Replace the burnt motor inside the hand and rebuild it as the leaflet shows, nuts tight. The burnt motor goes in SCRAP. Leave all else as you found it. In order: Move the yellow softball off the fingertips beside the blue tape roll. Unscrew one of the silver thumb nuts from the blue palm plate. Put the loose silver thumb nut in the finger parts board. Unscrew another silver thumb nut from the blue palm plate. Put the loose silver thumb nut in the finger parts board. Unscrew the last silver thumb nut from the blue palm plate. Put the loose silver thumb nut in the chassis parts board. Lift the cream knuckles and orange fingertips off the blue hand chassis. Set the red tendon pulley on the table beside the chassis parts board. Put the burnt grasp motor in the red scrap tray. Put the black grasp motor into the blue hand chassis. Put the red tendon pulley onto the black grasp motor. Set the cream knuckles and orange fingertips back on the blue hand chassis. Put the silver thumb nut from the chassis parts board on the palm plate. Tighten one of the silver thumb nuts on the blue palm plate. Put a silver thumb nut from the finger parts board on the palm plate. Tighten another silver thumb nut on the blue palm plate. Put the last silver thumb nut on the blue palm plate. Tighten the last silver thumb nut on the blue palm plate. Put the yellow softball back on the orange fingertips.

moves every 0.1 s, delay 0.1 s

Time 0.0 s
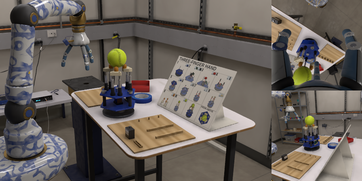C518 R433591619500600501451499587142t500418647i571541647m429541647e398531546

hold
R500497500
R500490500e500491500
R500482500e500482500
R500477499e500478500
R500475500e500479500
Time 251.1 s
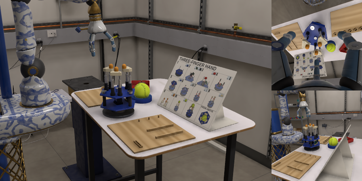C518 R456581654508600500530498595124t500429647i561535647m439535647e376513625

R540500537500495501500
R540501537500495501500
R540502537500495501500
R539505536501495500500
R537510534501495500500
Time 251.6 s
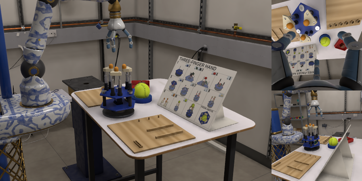C518 R478581674505600500521499598124t500429647i561535647m439535647e403519636

R533518530501495500500
R529527527500495500500
R524536522500495501500
R521543519501495501500
R519547518501495500500
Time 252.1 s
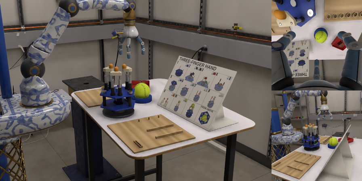C518 R493597687502600500512500599124t500429647i561535647m439535647e422531646

R518549518500495500500
R518549518500495501500
R518549517501495501500
R518549516501495500500
R517546515501496500500
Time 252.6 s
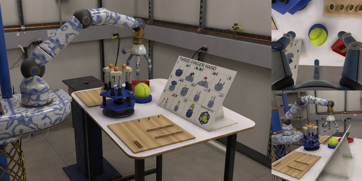C518 R503624696500600500503500600124t500429647i561535647m439535647e435546654

R510529510501497500500
R503510504
R500501500
hold
hold
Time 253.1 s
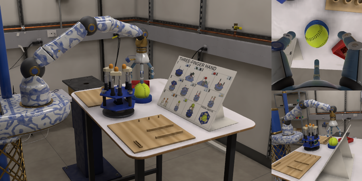C518 R506631699500600500500500600124t500429647i561535647m439535647e439552656

hold
R500512501
R501525501
R501529500
R500527500
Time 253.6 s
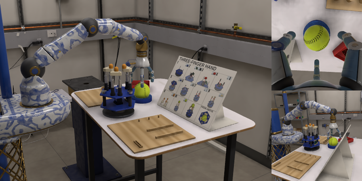C518 R506640699500600500500500600124t500429647i561535647m439535647e440555657

R499524500
R500520500
R500515500
R500510499
R500506500
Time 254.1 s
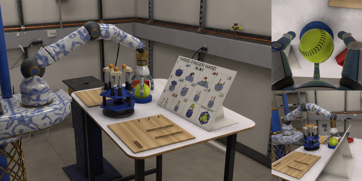C518 R506650699500600500500500600124t500429647i561535647m439535647e442558658

hold
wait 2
Rt500507500i497498500m504498500
Rt500512500i492495500m508495500
Rt500512500i491495500m509495500
Ri491495500m509495500
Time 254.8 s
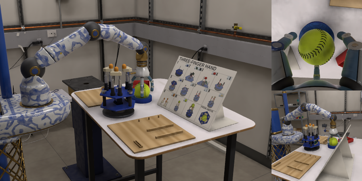C518 R506651699500600500500500600111t500438647i556532647m444532647e442559658

Rt500504500i491495500m509495500
Rt500503500i491495500m509495500
Rt500505500i492495500m508495500
Rt500496500i500500499m500500499
Rt500501500i494497499m506497499
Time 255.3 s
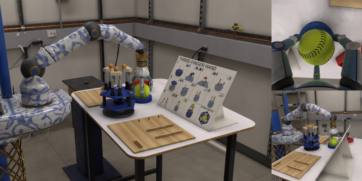C518 R506651699500600500500500600093t500444647i547527647m454527647e442559658

Rt500507500i487493499m513493499
Rt500513500i481490498m518489498
Rt500511500i482490498
R500491499m517491498
R500478498
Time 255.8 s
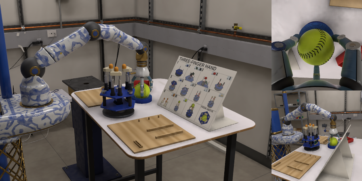C518 R506649699500600500500500600091t500444647i546526647m455525647e442558658

R498465494i483491498
R496456487500501500500
R496452482
R495451480500501501500
R494451479499501501500
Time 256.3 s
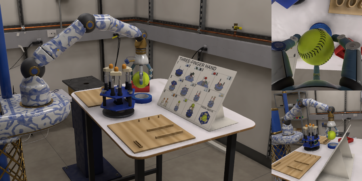C518 R504626692500600501502499600091t500444647i546526647m455525647e436545651

R495451478499501501500
R495451479500501501500
R495451479500501500500
R494451479500501500500
R494450479500502501500
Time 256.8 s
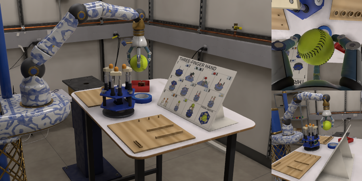C518 R501599680501600501504499600091t500444647i546526647m455525647e428534644

R494453478
R491458477499501500500
R486466476499501500500
R479477474
R473489472500501501500
